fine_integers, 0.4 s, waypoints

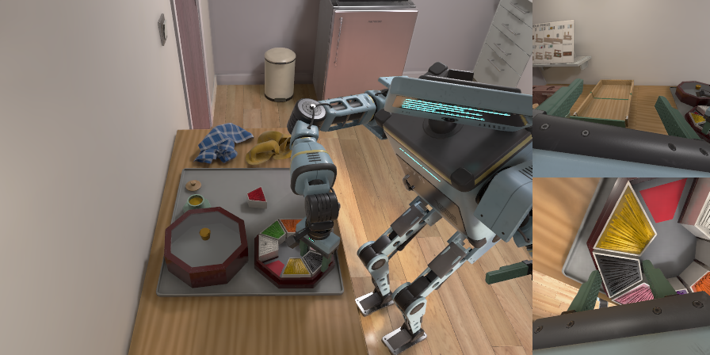R 529 38 54, 0 0 -100, 33 -94 0, 64. L 430 453 388, 97 -25 -7, -26 -92 -30, 110. Base. Camera 954 577 970, -34 -66 -67, -89 45 0
52933,3764,5364,30962,5271,26,6355,42980,45289,38760,-21851,6212,-21175,11000,0,0,0

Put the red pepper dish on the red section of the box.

52981,3228,7122,30964,5282,32,6355,42981,45291,38760,-21852,6211,-21176,11000,-17,-8,0
